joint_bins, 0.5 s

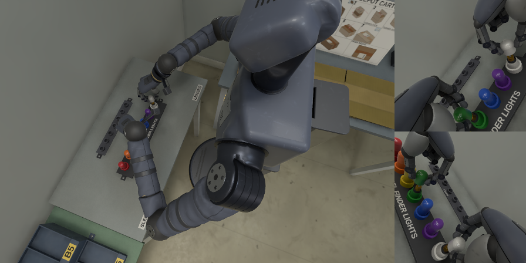R joints 32 42 -56 122 28 -71 39, 458 -111 961, 0 0 -100, 90 43 0, 18, tips 15 30 124, 24 63 125, 7 64 125, -10 43 56, -22 41 51. L joints 32 29 -53 115 26 -76 31, 475 52 960, -1 1 -100, -87 50 1, 18, tips 15 -29 124, 23 -62 125, 6 -64 125, -10 -43 56, -22 -41 51. Torso joints 822. Base. Camera 144 284 1777, 8 -33 -94, -97 -24 0

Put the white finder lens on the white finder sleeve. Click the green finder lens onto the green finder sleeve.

127 126 127 125 126 130 128 10 128 128 128 128 128 128 128 128 128 128 128 128 128 128 128 127 127 128 124 128 132 126 9 128 128 128 128 128 128 128 128 128 128 128 128 128 128 128 128 128 128 128
